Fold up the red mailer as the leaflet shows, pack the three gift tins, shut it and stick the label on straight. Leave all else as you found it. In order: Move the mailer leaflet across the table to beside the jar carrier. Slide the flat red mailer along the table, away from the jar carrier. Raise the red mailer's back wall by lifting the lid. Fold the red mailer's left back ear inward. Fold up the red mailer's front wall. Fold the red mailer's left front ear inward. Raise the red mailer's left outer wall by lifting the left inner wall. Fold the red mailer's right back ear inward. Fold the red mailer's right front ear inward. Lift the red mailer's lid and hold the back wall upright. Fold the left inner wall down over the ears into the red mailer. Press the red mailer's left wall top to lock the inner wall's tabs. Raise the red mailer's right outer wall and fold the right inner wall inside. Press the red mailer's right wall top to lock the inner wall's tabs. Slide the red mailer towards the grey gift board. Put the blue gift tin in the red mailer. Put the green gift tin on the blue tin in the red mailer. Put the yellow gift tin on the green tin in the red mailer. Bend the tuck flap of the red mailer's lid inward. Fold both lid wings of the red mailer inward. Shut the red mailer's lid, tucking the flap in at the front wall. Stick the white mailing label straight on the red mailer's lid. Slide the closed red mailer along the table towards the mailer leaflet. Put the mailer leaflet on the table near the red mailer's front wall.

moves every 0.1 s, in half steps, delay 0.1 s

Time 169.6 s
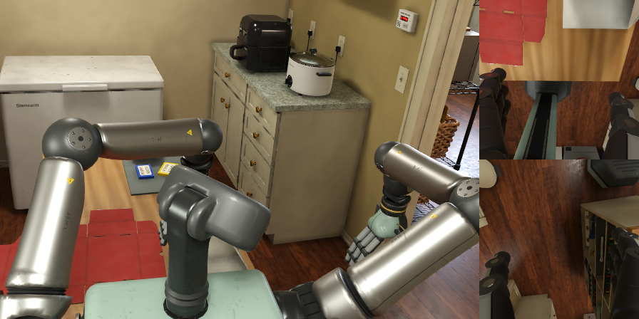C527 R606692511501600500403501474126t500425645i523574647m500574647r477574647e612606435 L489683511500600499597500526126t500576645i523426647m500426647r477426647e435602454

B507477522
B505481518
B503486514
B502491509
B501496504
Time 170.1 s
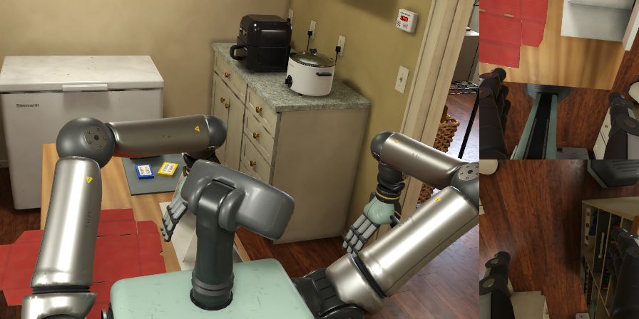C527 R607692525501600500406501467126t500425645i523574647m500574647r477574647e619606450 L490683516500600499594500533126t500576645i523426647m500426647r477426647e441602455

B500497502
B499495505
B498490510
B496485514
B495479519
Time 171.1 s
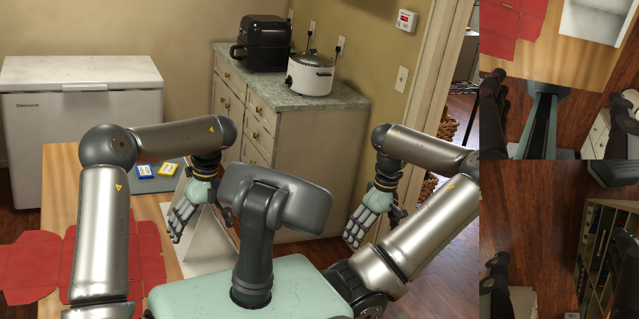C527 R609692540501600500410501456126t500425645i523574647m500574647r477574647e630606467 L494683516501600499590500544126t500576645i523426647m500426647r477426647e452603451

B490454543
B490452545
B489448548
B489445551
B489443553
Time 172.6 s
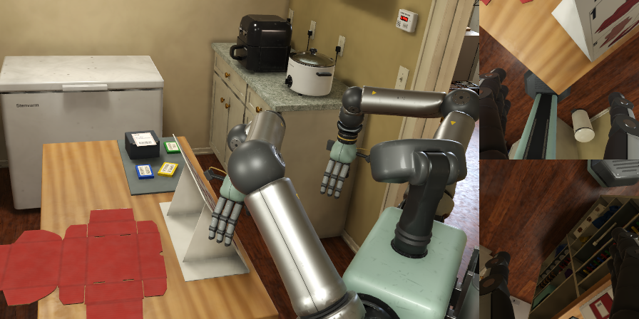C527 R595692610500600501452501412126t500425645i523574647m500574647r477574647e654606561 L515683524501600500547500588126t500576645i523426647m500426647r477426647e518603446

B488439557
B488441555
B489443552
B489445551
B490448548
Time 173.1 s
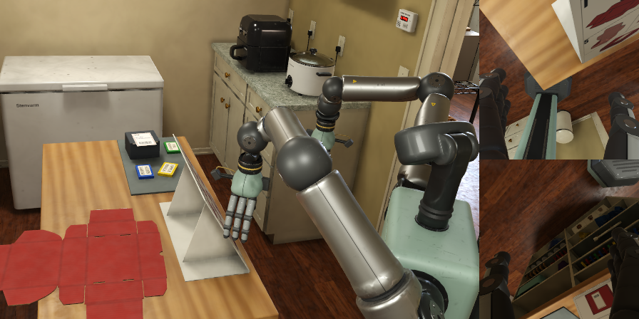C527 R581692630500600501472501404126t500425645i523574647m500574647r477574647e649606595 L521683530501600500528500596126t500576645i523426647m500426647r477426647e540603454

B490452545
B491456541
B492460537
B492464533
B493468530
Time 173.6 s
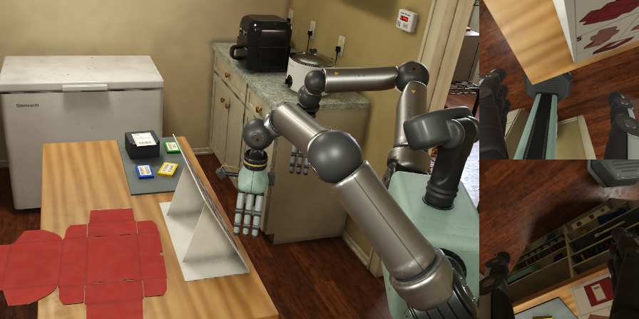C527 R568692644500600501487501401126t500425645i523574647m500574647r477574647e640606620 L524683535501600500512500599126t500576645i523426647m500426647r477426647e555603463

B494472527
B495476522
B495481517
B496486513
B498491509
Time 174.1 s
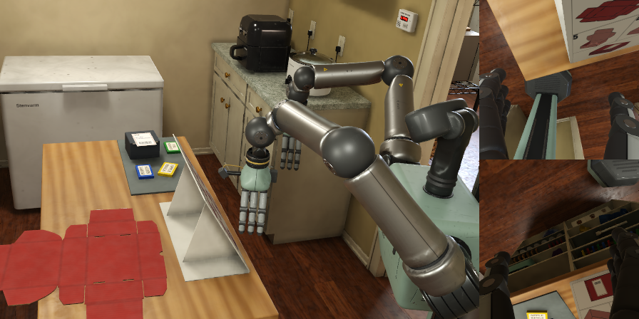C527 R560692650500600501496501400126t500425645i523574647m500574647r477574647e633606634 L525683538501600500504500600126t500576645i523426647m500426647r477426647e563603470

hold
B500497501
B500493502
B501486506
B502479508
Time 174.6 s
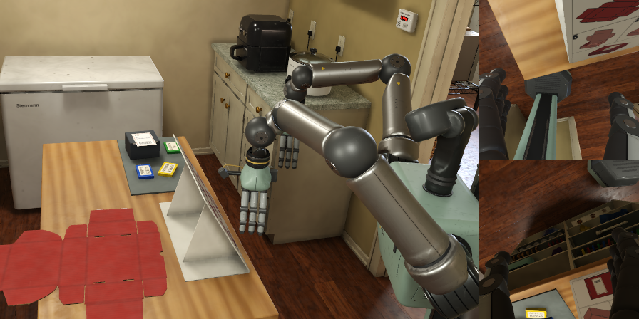C527 R558691651500600501498501400126t500425645i523574647m500574647r477574647e631606637 L525683538501600500502500600126t500576645i523426647m500426647r477426647e565603472

B502472510
B503466512
B504461515
B504456517
B504453518
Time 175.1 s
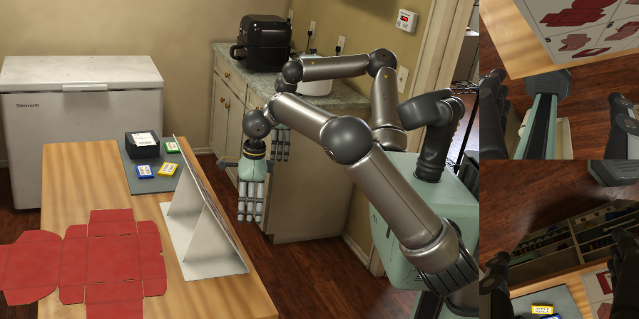C527 R550692666500600501502501400126t500425645i523574647m500574647r477574647e624606653 L523683551501600500498500600126t500576645i523426647m500426647r477426647e565603485

B504448520
B505444521
B506443522
B506440523
B506439523
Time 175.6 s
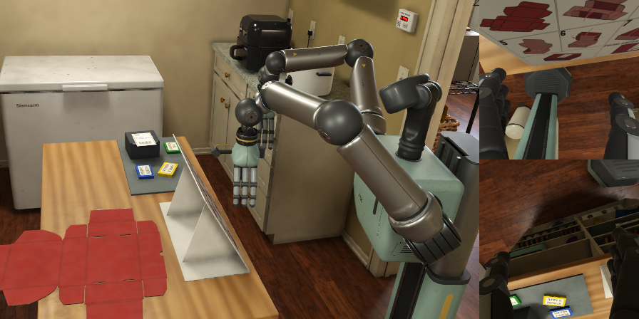C527 R536692688500600501510501401126t500425645i523574647m500574647r477574647e611606680 L518683572501600500490500599126t500576645i523426647m500426647r477426647e565603508

B506437523
B506437524
B506438524
B505440523
B505441522
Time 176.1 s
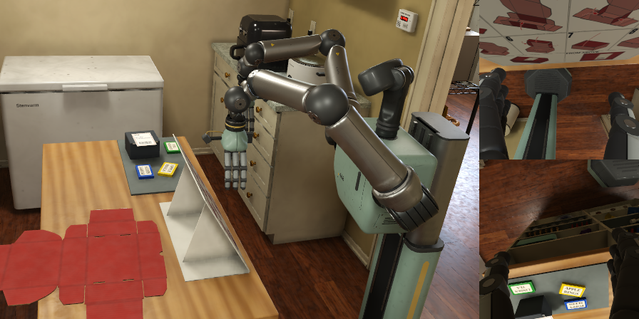C527 R517692711500600501519501402126t500425645i523574647m500574647r477574647e593606710 L510683594501600500481500598126t500576645i523426647m500426647r477426647e563603534

B505444521
B505448519
B505452518
B504457517
B503462515
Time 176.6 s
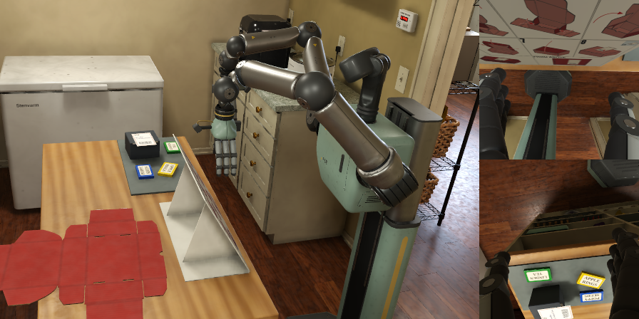C527 R500692730500600501526501404126t500425645i523574647m500574647r477574647e575606735 L501683613501600500473500596126t500576645i523426647m500426647r477426647e558603558

B503466513
R505496498 B502472510
B502479508
B501485506
B501491503
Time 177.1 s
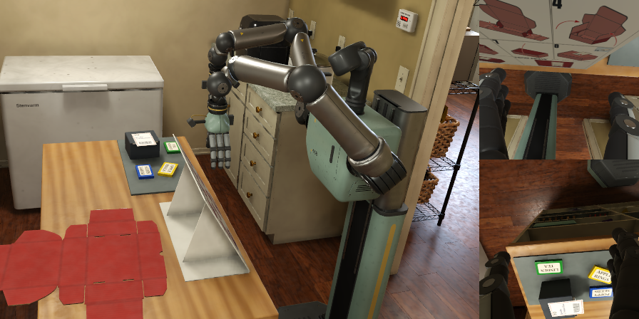C527 R490692740500600500530501405126t500425645i523574647m500574647r477574647e564606749 L496683622501600500469500595126t500576645i523426647m500426647r477426647e555602571

hold
hold
hold
hold
hold
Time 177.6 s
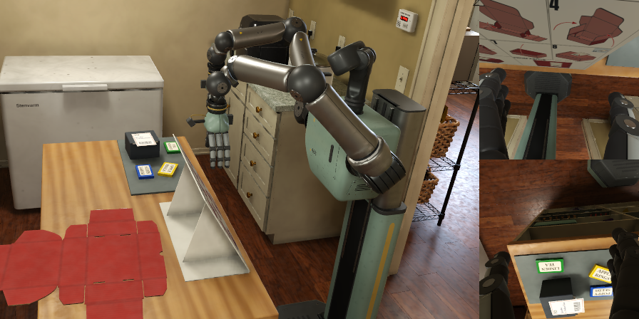C527 R489692740500600501531501405126t500425645i523574647m500574647r477574647e563606751 L496683622501600500469500595126t500576645i523426647m500426647r477426647e555602573

hold
hold
hold
hold
R503492499 L503494499
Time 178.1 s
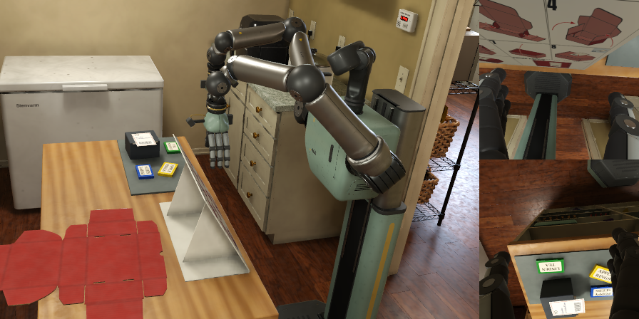C527 R489692740500600501531501405126t500425645i523574647m500574647r477574647e563606751 L496683623501600500469500595126t500576645i523426647m500426647r477426647e555603573

R503482499e496484500 L503482499e498486506
R503470499e496470500 L503468499e497470503
R503458499e496460500 L504458500e498460504
R505448498e497456497 L505450498e501458507
R503444499e498454495 L503448497e502458510
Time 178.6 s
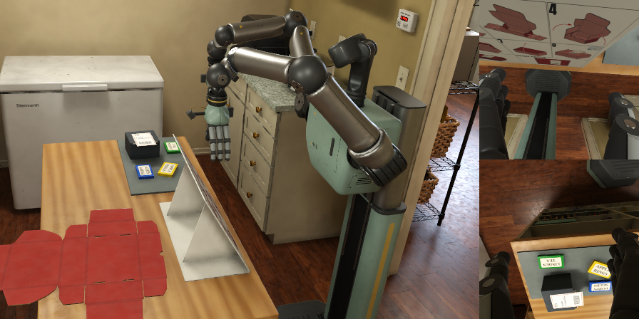C527 R489684740500600501531501405126t500425645i523574647m500574647r477574647e563600751 L496675623501600500469500595126t500576645i523426647m500426647r477426647e555597573

R503452499e495458496 L503454499e499460508
R503458499e494460499 L503458499e498460506
R503460499e496460500 L503458499e498462506
R503456499e496460500 L503458497e498462506
R503456499e496460500 L503458497e498462506
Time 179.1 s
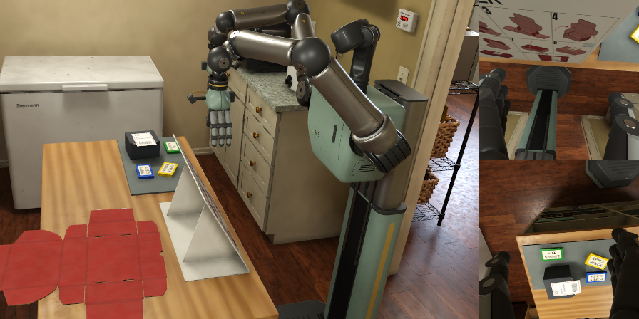C527 R489672740500600501531501405126t500425645i523574647m500574647r477574647e563589750 L495663623501600500469500595126t500576645i523426647m500426647r477426647e555585574

R503458497e496460500 L503458497e498462506
R503460497e496460500 L503460499e498462506
R503460499e496462500 L503460499e496462505
R503460499e496462500 L503460499e496462505
R503458499e496460500 L503458499e498462504
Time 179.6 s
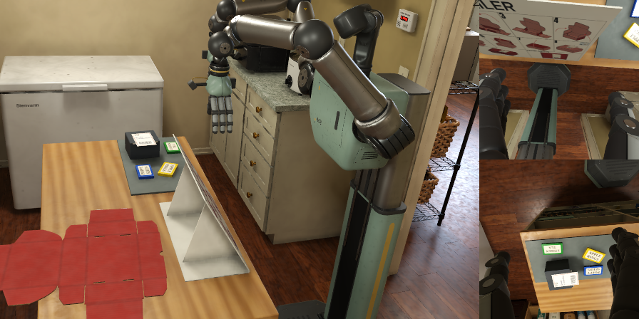C527 R489661740500600501531501405126t500425645i523574647m500574647r477574647e563578750 L495652623501600500469500595126t500576645i523426647m500426647r477426647e555574573

R504462500e495462502 L505464498e497462503
R505472498e494468504 L505474498e494470499
R503486497 L503488497
hold
L503498499
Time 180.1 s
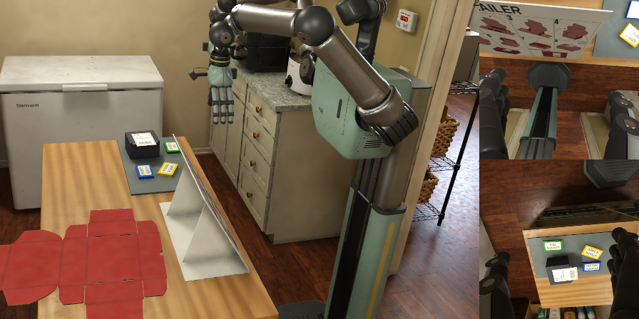C527 R489655740500600501530501405126t500425645i523574647m500574647r477574647e563569751 L496646623501600500469500595126t500576645i523426647m500426647r477426647e554565573

hold
hold
R504532471477494508500t500501500i500499500m500499500r500499500 L527524464505474504500t500499500i500501500m500501500r500501500
R503568443453490512500t500504500i500496500m500496500r500496500 L547550427508450506500t500495500i500505500m500505500r500505500
R503582427443488515500t500508500i500492500m500492500r500492500 L556562411512440507500t500492500i500508500m500508500r500508500
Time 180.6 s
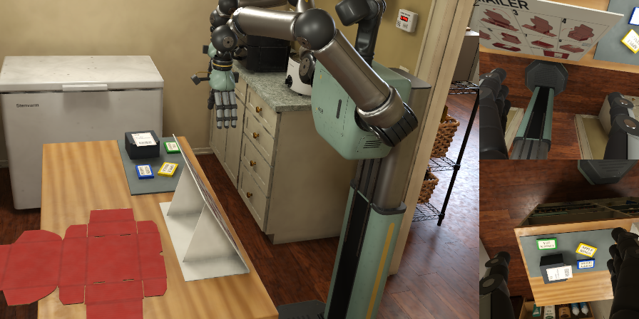C527 R489660736497599489533491406126t500425645i523573647m500573647r477573647e564573754 L499649618499600502457498590126t500575645i523427647m500427647r477427647e554566567

R502582425445486515500t500510500i500490500m500490500r500490500 L557562414512438507500t500490500i500510500m500510500r500510500
R500582424448486514500t500510500i500490500m500490500r500490500 L556560415510440507500t500490500i500510500m500510500r500510500
R502578425453490512500t500508499i500490499m500490499r500490499 L556560417510440507500t500491500i500510500m500510500r500510500e535542393
R506572420466494509500t500507499i500490499m500490499r500490499 L556560417510440507500t500493500i500510500m500510500r500510500
R510566413480496506500t500506500i500489500m500489500r500489500 L556560415511440505500t500494500i500511500m500511500r500511500
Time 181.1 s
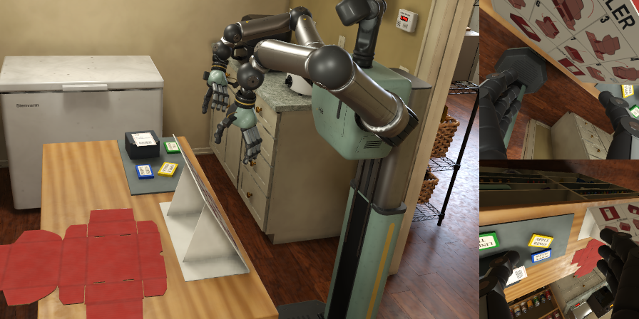C527 R488682715489582444546454424101t500438645i523557647m500557647r477557647e570599770 L513666595489599509416486552101t500561646i523442647m500442647r477442647e560579530

R513556405494498504500t500507500i500489500m500489500r500489500 L556562415511438505500t500494500i500511500m500511500r500511500
R515546400507502499500t500507500i500489500m500489500r500489500 L554562416510438507500t500493500i500511500m500511500r500511500
R519536397522506494500t500509500i500489500m500489500r500489500 L551558422509438504500t500492499i500511500m500511500r500511500e557546433
R521526402534510493500t500509500i500488500m500488500r500488500 L546552429509438504500t500491499i500512500m500512500r500512500e555540448
R516514428531508494500t500510500i500488500m500488500r500488500 L533538449506450502500t500491500i500512500m500512500r500512500
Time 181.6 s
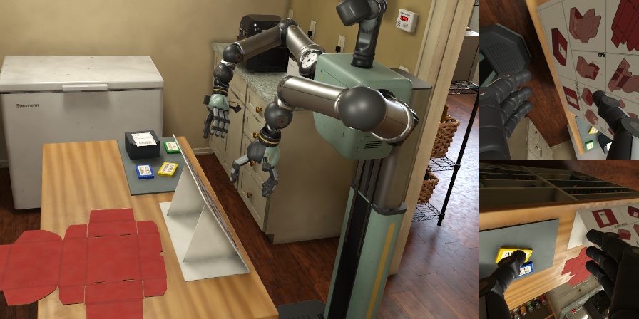C527 R492696689490585448545458421076t500448645i523541647m500541647r477541647e559613771 L526683573478597509402479496076t500552645i523458647m500458647r477458647e575593506

R509504460521504496500t500510500i500488500m500488500r500488500 L518520473503470499500t500490500i500512500m500512500r500512500
R506502476515504496500t500510500i500488500m500488500r500488500 L510508487501482498500t500490500i500512500m500512500r500512500
R507502479512504497500t500510500i500488500m500488500r500488500 L509506489502484501500t500490500i500512500m500512500r500512500
R506500476512502497500t500510500i500488500m500488500r500488500 L507508488502484501500t500490500i500512500m500512500r500512500
R507500473512502497500t500511500i500488500m500488500r500488500e445532465 L509510484503484499500t500489500i500512500m500512500r500512500
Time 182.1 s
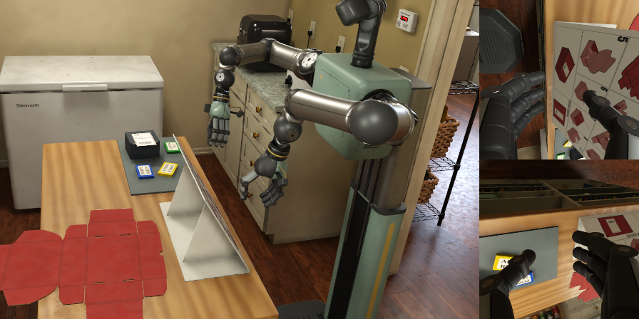C527 R493698679491593465539471413045t500461645i523524647m500524647r477524647e542632765 L530688566476597506407478470046t500540645i523476647m500476647r477476647e582598501

R506502470514502497500t500512500i500488500m500488500r500488500e443508465 L509508484503486499500t500488500i500512500m500512500r500512500
R506502470514502497500t500512500i500495500m500495500r500495500e442494462 L510508487503484499500t500488500i500506500m500506500r500506500
R507500475514502497500t500513500i500495500m500495500r500495500e446476463 L510508487502484501500t500487499i500506499m500506499r500506499
R510502472515504496500t500513500e442462457 L510510487503482499500t500487499
R511502465518504495500t500513500e431450444 L508510486503478499500t500487500
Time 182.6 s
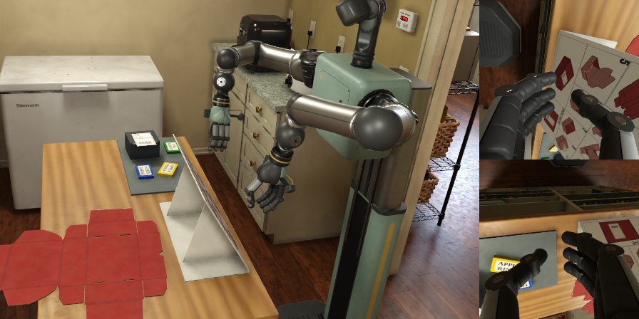C527 R495699671493597477536481409017t500477646i523512647m500512647r477512647e527633755 L532691562476597504413480456017t500523645i523488647m500488647r477488647e584600499

R510502463521504496500t500505498i500497499m500497499r500497499e426446429 L506510485503474499500t500497499i500503499m500503499r500503499e501502498
R508502462521506496500t500512494i500493497m500493497r500493497e432448420 L506510485503474497500t500490496i500506498m500506498r500506498
R509504460522506494500t500503500i500499500m500499500r500499500e435448415 L508510486503474497500t500498500i500500501m500500501r500500501
R510504463521504496500t500505499i500498500m500498500r500498500e443454410 L509510484503472497500t500497501i500498501m500498501r500498501
R508502477514502497500t500509497i500497499m500497499r500497499e466474444 L508512482504456495500t500499502
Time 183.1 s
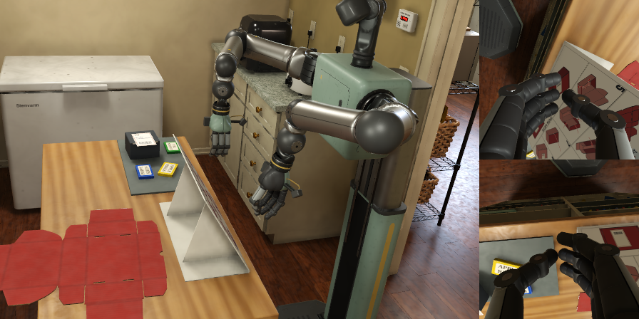C527 R496701661497600496531497405000t500489643i523507646m500507646r477507646e509619736 L533694559477597501425483436003t500513644i523492646m500492646r477492646e585601498

Rt500499502i500503501m500503501r500503501e487492479 L505516478508436492500t500495498i500503499m500503499r500503499
Rt500497502m500503501 L502516481509426489500t500499500i500499500m500499500r500499500
Ri500504501r500504501 L497514486507426488500i500499500m500499500r500499500
L495512487507426488500
L494512484510426487500e485496509
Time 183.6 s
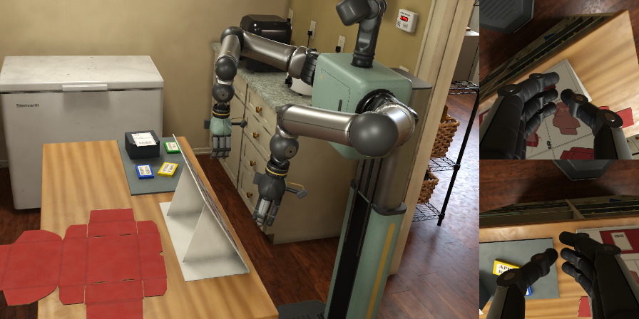C527 R497701660498600500531501405003t500489645i523510647m500509647r477510647e505616729 L533698553487599496476493403003t500511644i523490646m500490646r477490646e582603499

R501498498 L496512483510426487500e490486509
L496510485509430489500e490496509
L498506490505454493500
hold
L502498501500498500500
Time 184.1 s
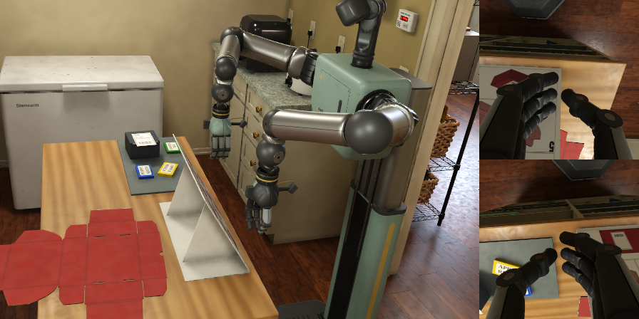C527 R497701659498600500531500405003t500488645i523510646m500510647r477510646e505616729 L532701550498600499530500405004t500512645i523490647m500490647r477490647e580603500

L503498503500500500500
hold
L502498501
hold
R504498502 L503496499
hold
R504498500
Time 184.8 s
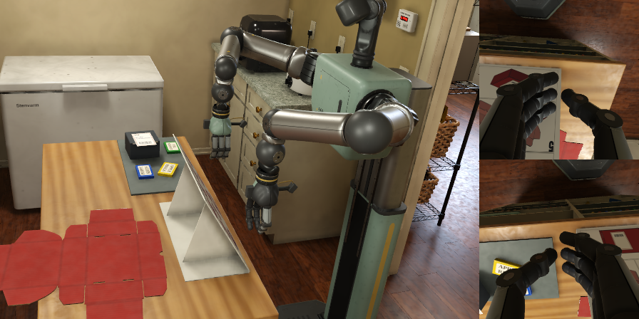C527 R497701659498600500531500405003t500488645i523510646m500510647r477510646e505616729 L532701550499600499530500405004t500512645i523490647m500490647r477490647e580603500

L504498502
hold
R502498501
R495496502489496506500t500497500i500503500m500504500r500503500e517494527 L500498491504504511500t500504500i500496500m500496500r500496500
R482496501469486515500t500493500i500507500m500507500r500507500e548498575 L494498469515514531500t500507500i500493500m500493500r500493500
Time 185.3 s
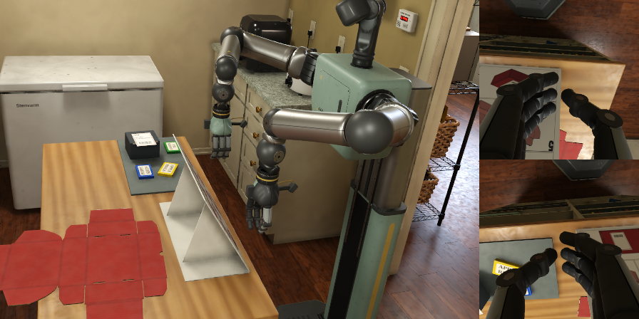C527 R497701659498600499531500405003t500488645i523510646m500510647r477510646e505616729 L532701550498600500530500405004t500512645i523490647m500490647r477490647e580602500

R476494500455478524500t500490500i500510500m500510500r500510500 L491496450521520546500t500510500i500490500m500490500r500490500
R474492500449476528500t500489500i500511500m500511500r500511500 L492494444525522552500t500510500i500490500m500490500r500490500
R472494499448476530500 L488496447525522552500
R463498499446476529500 L484500447525522552500
R461500498447476527500 L479504452523524552500
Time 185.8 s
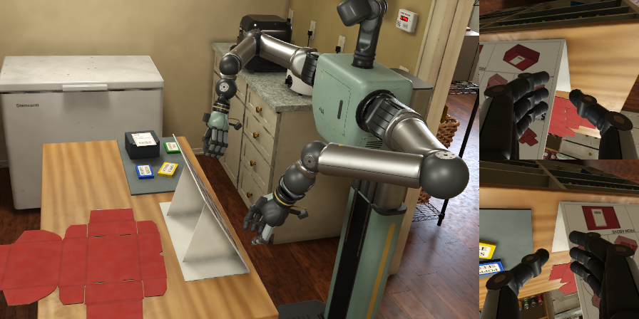C527 R489700658481588456553472420027t500477645i523522646m500522647r477522646e526623755 L528700537458588525505529405027t500523645i523478647m500478647r477478647e619619488

R460502496447478527500 L474506458523524553500
R463504490448478530500 L470508468524522554500
R464506487448476530500 L468510478524522554500
R463510484446476529500 L465514485524522554500
R461512483446476529500e482514492 L462516492524524554500e429512487
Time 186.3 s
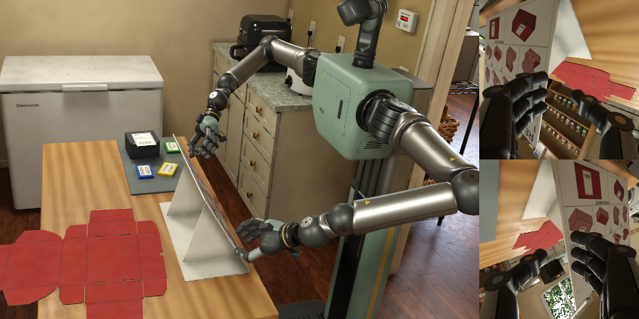C527 R479700655476552418576458452030t500475645i523523646m500523647r477523646e543630765 L519701528432551552467543416029t500524645i523477647m500477647r477477647e639630491

R471512485457480525500e450530470 L468514499520520544500e422520488
R488508493477490512500 L482510505513512530500
R499500497
R508494501497500501500
L507496503500500500500
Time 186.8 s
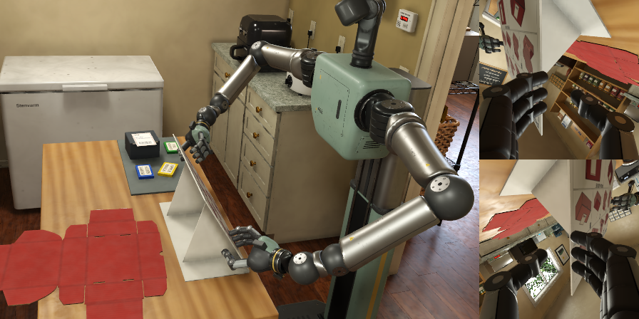C527 R473702652481527406587459471030t500475645i523523646m500523647r477523646e535634761 L514704528428526565448541425029t500524645i523477647m500477647r477477647e627632489

R502500501
L497500501
hold
hold
R502498501 L501498503
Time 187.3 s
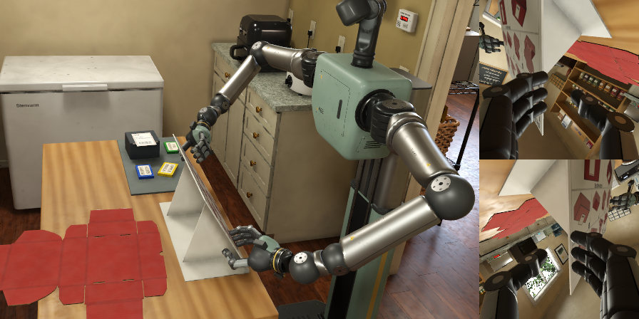C527 R474702652481526405587459471030t500475645i523523646m500523647r477523646e535635761 L514704528428526565448541425029t500524645i523477647m500477647r477477647e627632489

hold
R500498500
L502500501
hold
R503498497 L500498504
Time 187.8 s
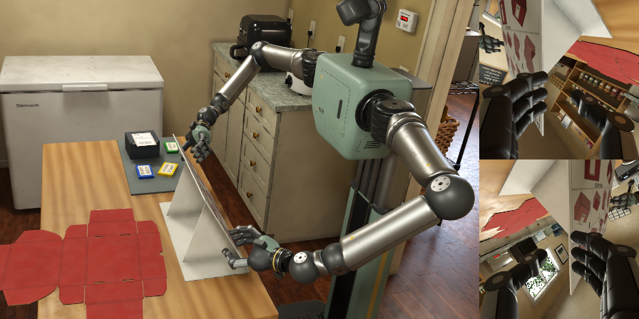C527 R473702652481526405587459471030t500475645i523523646m500523647r477523646e535635761 L514704528428526565448541425029t500524645i523477647m500477647r477477647e627632489

R509500474 L487498534
R517500446502502501500t500501500i500499500m500498500r500499500 L474498565498502499500t500499500i500501500m500501500r500501500
R518500444m500499500 L474498565
R516500459t500507498i500497499m500496499r500497499 L484498547t500493498i500504499m500504499r500504499
R512500472t500503500i500498500m500497500r500498500 L494498530t500498500i500502500m500502500r500502500
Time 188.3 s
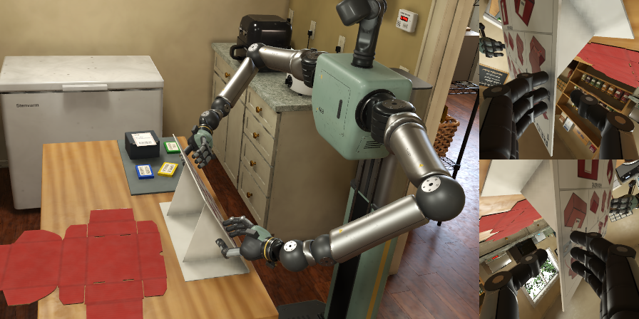C527 R476702642480527406587460470028t500476645i523523646m500522647r477523646e531636758 L509704540429527565447541426028t500524645i523478647m500478647r477478647e622633488

R511498481t500504500i500496500m500495500r500496500 L498496521t500496500i500505500m500505500r500505500
R507496490 L499498513t500497500i500502500m500502500r500502500
Rt500501500i500500501m500499500r500499500 Lt500501501i500500501m500500501r500500501
Rt500509497i500496499m500496499r500496499 Lt500499501i500501500m500501500r500501500
Rt500502500i500498500m500498500r500498500 Lt500495498i500503499m500503499r500503499
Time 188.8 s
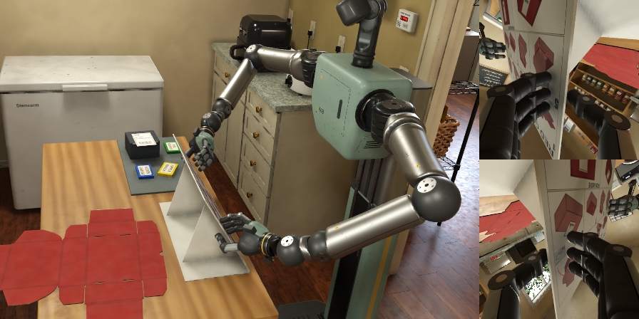C527 R477702638480527406587460470019t500480645i523519647m500518646r477519646e530637757 L508704543429527565447541425021t500520644i523481647m500481647r477481647e620634488

Rt500503501i500495500m500496500r500496501 Lt500499500i500502500m500502500r500502500
Rt500497502m500496501r500497501 Lt500497500i500504500m500504500r500504500
Rt500497501i500496500m500496500r500496500 Lt500497501i500504500m500504500r500504500
Ri500495500m500495500r500494500 Li500505500m500505500r500505500
Ri500495500m500494500 L502498501t500496500i500505500m500505500r500505500
Ri500495500r500495500 Lt500496500i500505500m500505500r500505500
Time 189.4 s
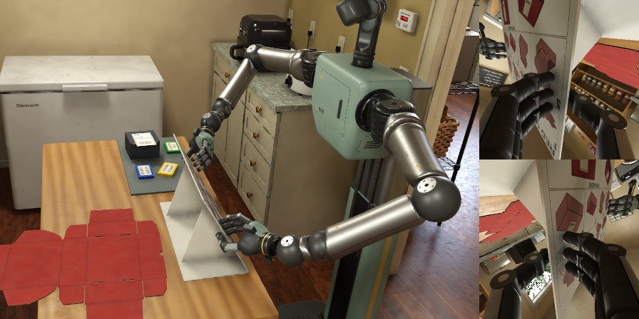C527 R477702639480527406587460470013t500481645i523513646m500512647r477513647e530637757 L508704543429527565447541426012t500516645i523486647m500486647r477486646e620634488

Ri500495500m500499500r500494500 Lt500496500i500505500m500505500r500505500
Ri500495500r500494500 Lt500499500i500501500m500501500r500501500
R502500501i500495500 Lt500492497i500505498m500504498r500504498
Rt500506498i500498499m500496499r500498499 Lt500485492i500508496m500508496r500508496
Rr500499498 Lt500480489i500511495m500511495r500511495
